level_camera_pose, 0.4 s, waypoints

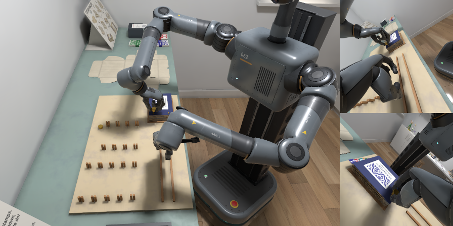R -52 728 885, 1 100 0, 95 -1 30, 12, tips 16 32 123, 25 61 125, 6 60 124, -14 43 56. L 8 734 629, 2 100 1, 28 1 -96, 12, tips 17 -26 107, 26 -67 109, 6 -44 74, -13 -40 67. Base. Camera 814, 2 65 76, 100 -3 0
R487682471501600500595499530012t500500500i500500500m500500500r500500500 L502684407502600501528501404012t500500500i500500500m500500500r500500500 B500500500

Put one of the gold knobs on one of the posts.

R487682471500600500549500587001t502517494i499490497m500493497 Lt500501500
